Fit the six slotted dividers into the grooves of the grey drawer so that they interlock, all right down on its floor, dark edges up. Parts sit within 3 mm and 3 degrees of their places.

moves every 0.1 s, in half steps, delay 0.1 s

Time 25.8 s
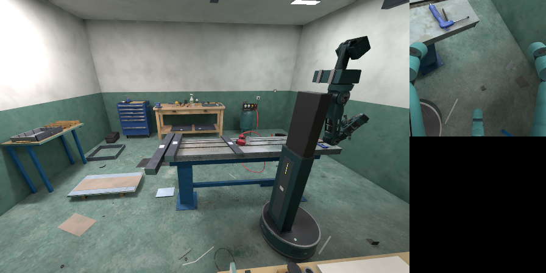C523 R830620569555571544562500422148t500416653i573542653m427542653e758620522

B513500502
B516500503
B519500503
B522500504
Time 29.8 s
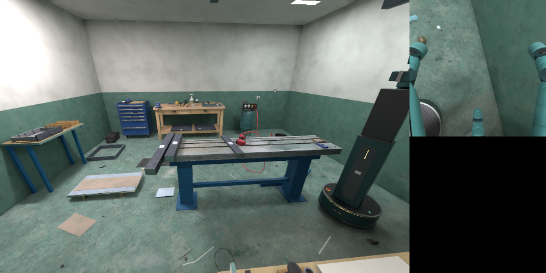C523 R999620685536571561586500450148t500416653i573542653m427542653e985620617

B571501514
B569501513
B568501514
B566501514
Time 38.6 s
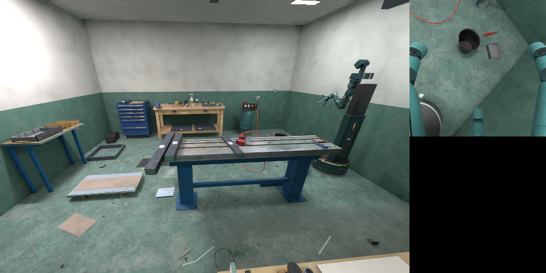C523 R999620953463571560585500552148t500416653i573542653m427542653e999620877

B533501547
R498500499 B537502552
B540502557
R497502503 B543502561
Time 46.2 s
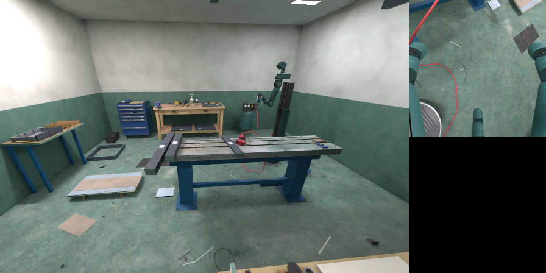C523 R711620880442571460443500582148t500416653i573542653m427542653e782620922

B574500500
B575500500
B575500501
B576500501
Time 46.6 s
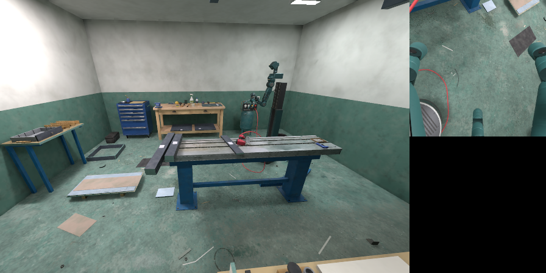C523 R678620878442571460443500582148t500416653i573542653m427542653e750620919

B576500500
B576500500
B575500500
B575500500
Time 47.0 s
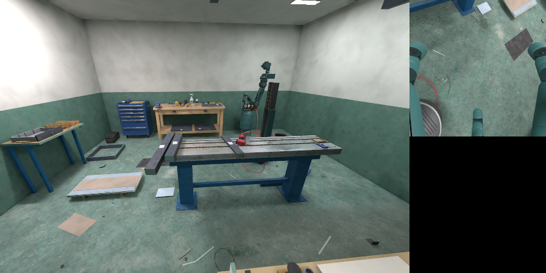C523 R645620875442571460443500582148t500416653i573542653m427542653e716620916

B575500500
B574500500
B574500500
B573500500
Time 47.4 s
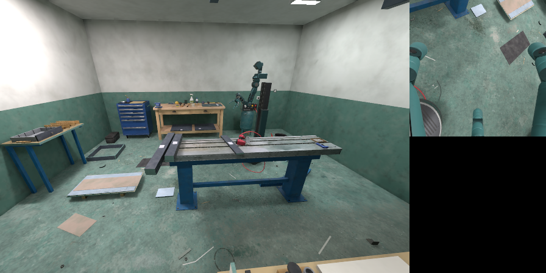C523 R612620872442571460443500582148t500416653i573542653m427542653e683620914

B571500501
B570500501
B569500500
B568500500
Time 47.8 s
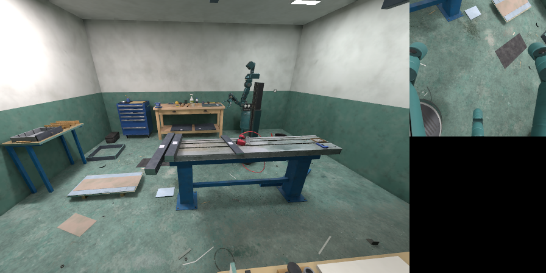C523 R581620869442571460443500582148t500416653i573542653m427542653e652620911

B566500500
B564500500
B562500500
B561500500
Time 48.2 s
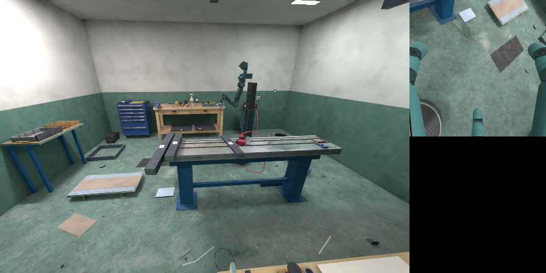C523 R552621867442571460443500582148t500416653i573542653m427542653e624620909

B558500500
B556500500
B553500500
B551500500
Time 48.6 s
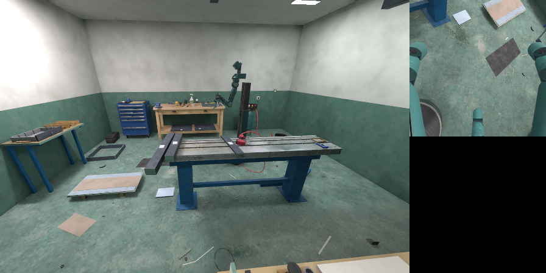C523 R527620865442571460443500582148t500416653i573542653m427542653e599620907

B549500500
B546500501
B543500501
B541500500
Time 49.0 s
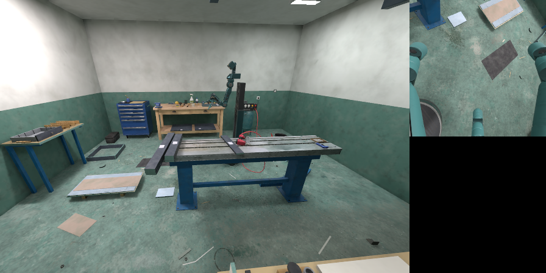C523 R506621863442571460443500582148t500416653i573542653m427542653e579620905

B538500500
B534500500
B531500500
B528500500
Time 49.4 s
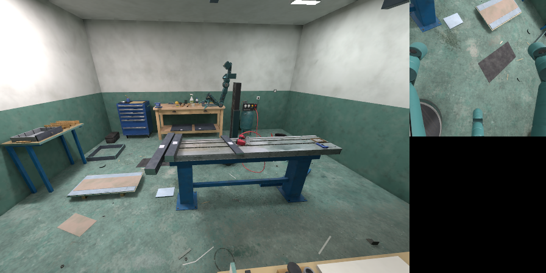C523 R489621862442571460443500582148t500416653i573542653m427542653e563620904

B525500500
B522500500
B519500500
B516500500
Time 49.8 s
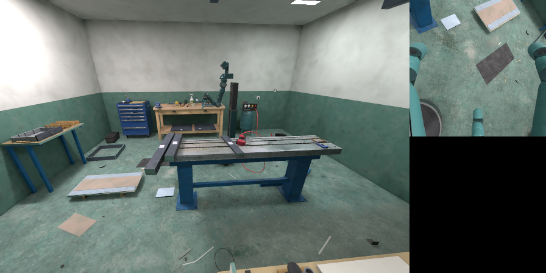C523 R479620861442571460443500582148t500416653i573542653m427542653e553620903

B512500500
B509500500
B505500500
hold
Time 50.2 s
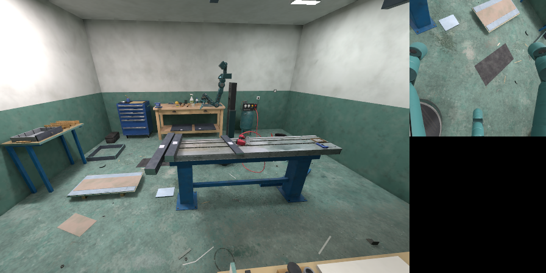C523 R474620860442571460443500582148t500416653i573542653m427542653e549620903

B502500499
B505500499
B510500500
B514500500
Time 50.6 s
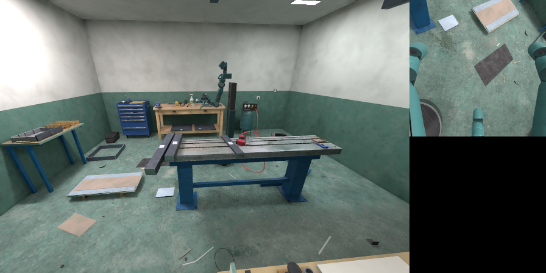C523 R473620860442571460443500582148t500416653i573542653m427542653e547620902

B517500500
B520500500
B524500500
B528500500
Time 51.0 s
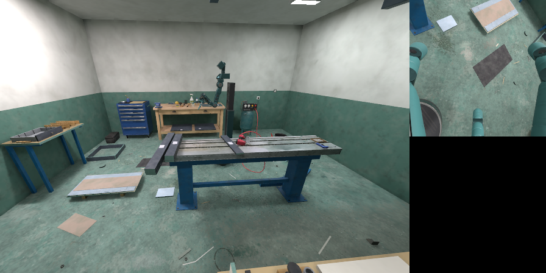C523 R464620860442571460443500582148t500416653i573542653m427542653e538620902

B532500500
B535500500
B538500500
B541500500
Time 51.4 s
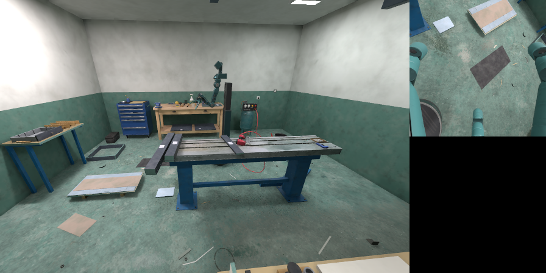C523 R450620859442571460443500582148t500416653i573542653m427542653e523620900

B545500500
B548500500
B551500500
B553500500
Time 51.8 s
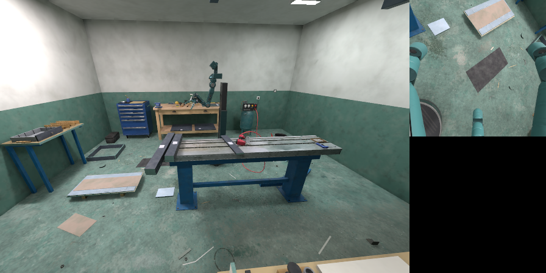C523 R430620857442571460443500582148t500416653i573542653m427542653e502620899

B556500500
B559500500
B560500500
B563500500
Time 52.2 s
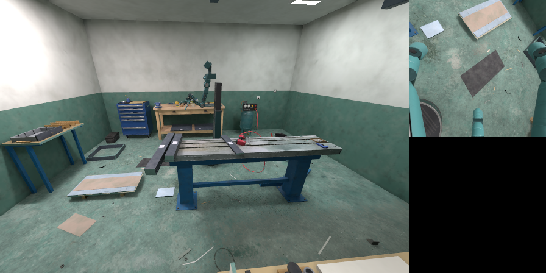C523 R405620855442571460443500582148t500416653i573542653m427542653e477620897

B565500500
B567500499
B568500499
B571500500
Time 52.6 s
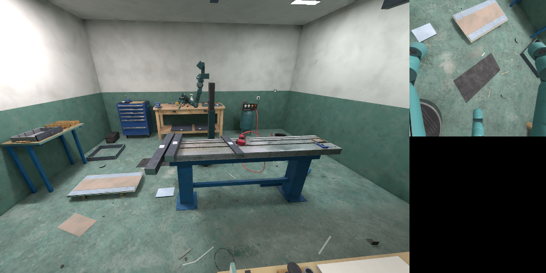C523 R376620853442571460443500582148t500416653i573542653m427542653e448620894

B572500500
B572500500
B573500500
B574500500
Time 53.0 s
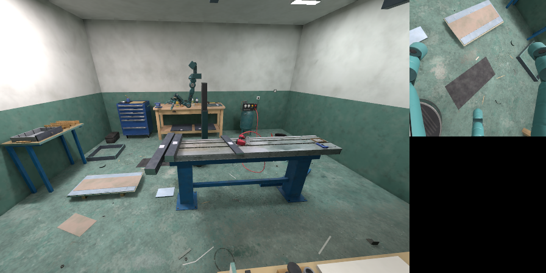C523 R344620850442571460443500582148t500416653i573542653m427542653e416620892

B575500499
B576500499
B576500500
B575500500
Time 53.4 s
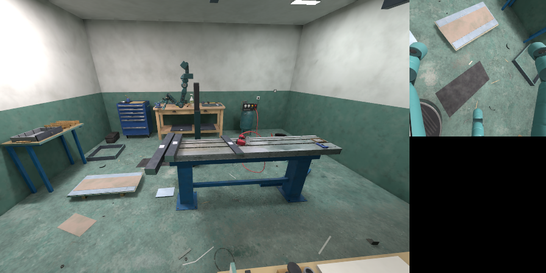C523 R311620848442571460443500582148t500416653i573542653m427542653e383620889

B575500500
B575500500
B575500501
B574500499
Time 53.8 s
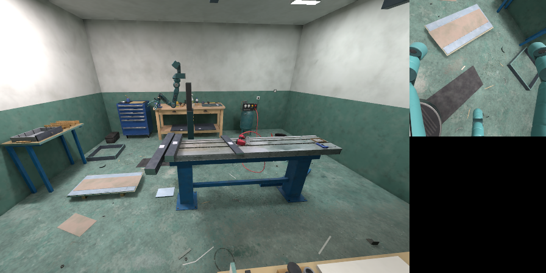C523 R281619844441570460443499582148t500416653i573542653m427542653e348620887

B573500499
B571500499
B570500500
B568500500
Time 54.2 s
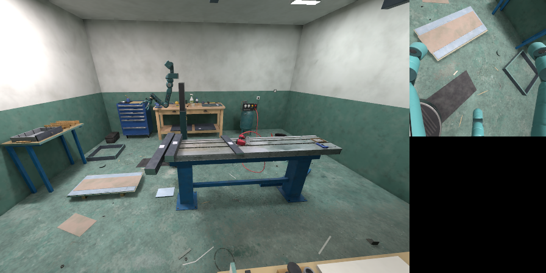C523 R245621843442571460443500582148t500416653i573542653m427542653e316620884

B566500500
B564500499
B563500500
B561500500
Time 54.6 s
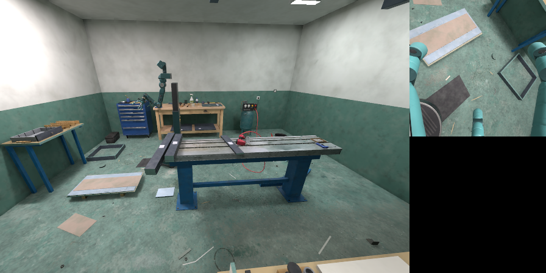C523 R219619841441570460443500582148t500416653i573542653m427542653e287620882

B558500500
B555500500
B555500501
B551500500
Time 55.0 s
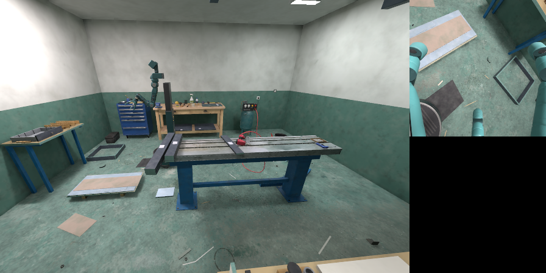C523 R190621837442571460443500582148t500416653i573542653m427542653e265620880

B547500499
B543500500
B540500500
B537500500
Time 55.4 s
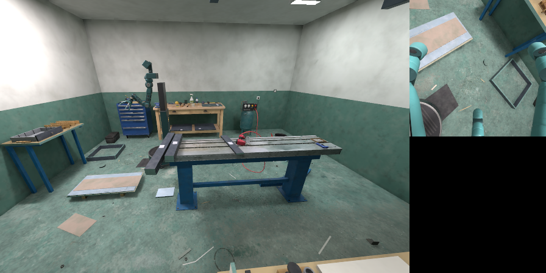C523 R173620838441570460443500582148t500416653i573542653m427542653e246621879

B534500499
B531500499
B528500500
B524500500
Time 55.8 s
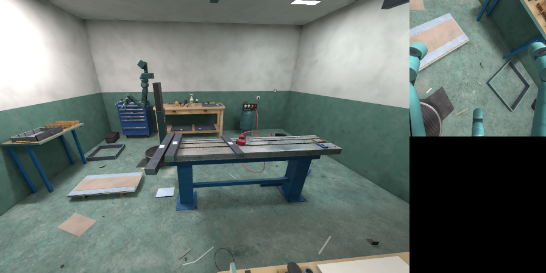C523 R157620836442571460444500583148t500416653i573542653m427542653e232621878

B520500500
B516500500
B512500500
B509500500
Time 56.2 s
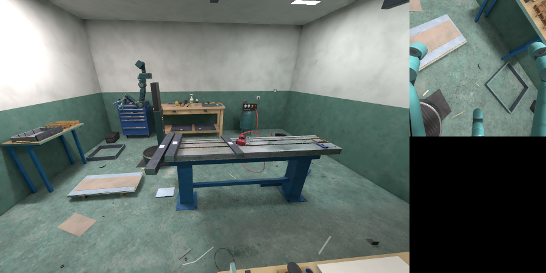C523 R149620835442571460443500582148t500416653i573542653m427542653e225621877

B505500500
hold
hold
hold
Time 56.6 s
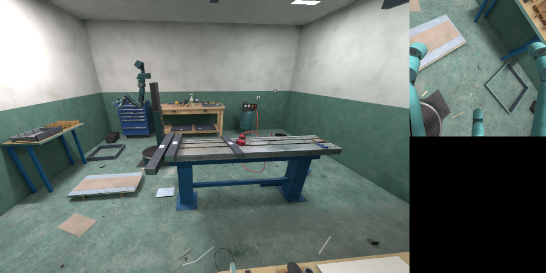C523 R147620835442571460443500582148t500416653i573542653m427542653e223621877

hold
hold
hold
B504500500
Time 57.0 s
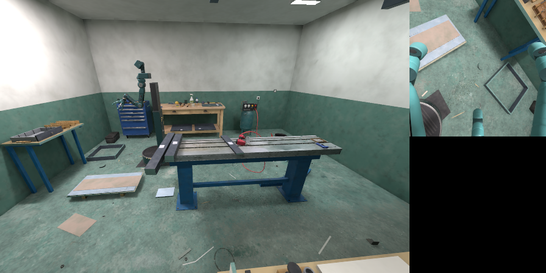C523 R147620835442571460443500583148t500416653i573542653m427542653e223621877

B514500500
B525500500
B536500500
B545500500
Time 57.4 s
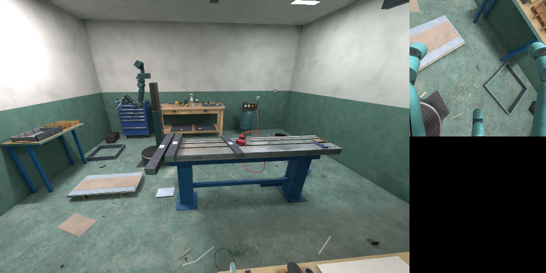C523 R141619835441570460444499583148t500416653i573542653m427542653e214621876

B553500500
B559500499
B563500499
B565500500
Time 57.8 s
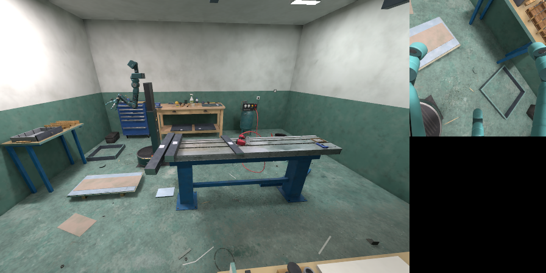C523 R116620833441571460444500583148t500416653i573542653m427542653e188621874

B565500500
B564500500
B560500498
B555500499
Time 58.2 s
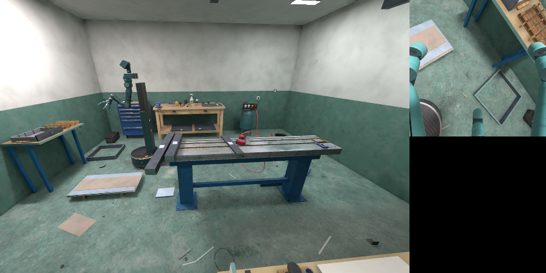C523 R085621831442571460444500583148t500416653i573542653m427542653e162621872

B546500500
B537500502
B526500503
B516500500
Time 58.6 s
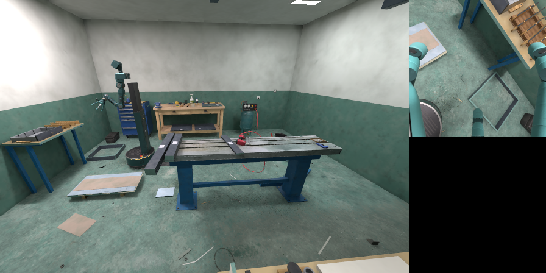C523 R068620830442571460444500583148t500416653i573542653m427542653e146621871

B507500500
B506500504
B512500510
B522500517
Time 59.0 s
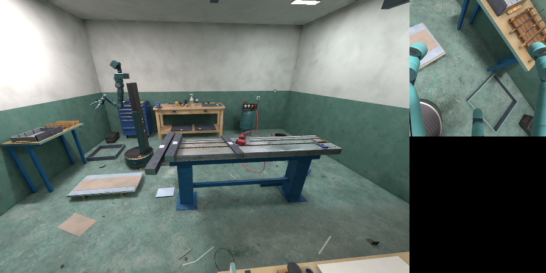C523 R064620828442571460443500582148t500416653i573542653m427542653e142621870

B530501524
B538501531
B545501535
R497504497 B552502540
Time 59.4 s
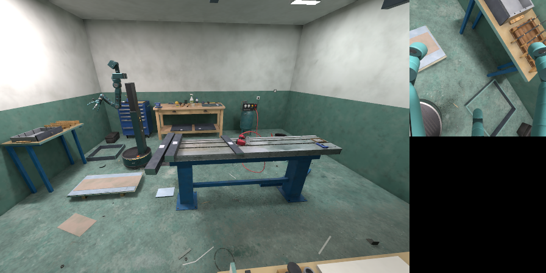C523 R054620818445571455437500577148t500416653i573542653m427542653e126621865

B557502546
B561503547
B565503550
B568503552
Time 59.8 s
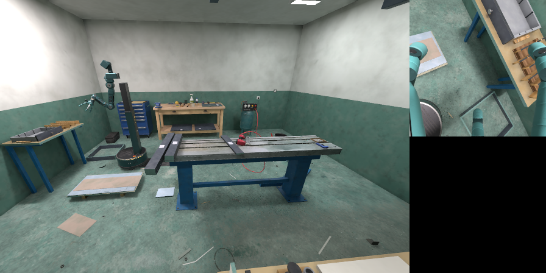C523 R038620797452571448426500568148t500416653i573542653m427542653e102621853

B569504553
R501504496 B569504555
B569504553
B567504551
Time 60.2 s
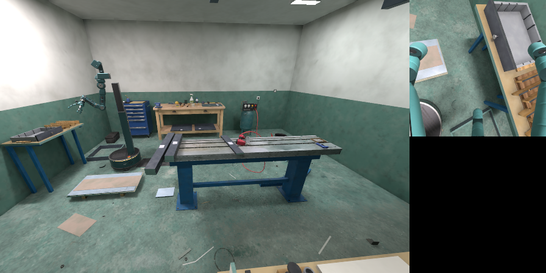C523 R023621770462571441416500554148t500416653i573542653m427542653e075621835

B565503549
B561503546
B557503544
B552503541
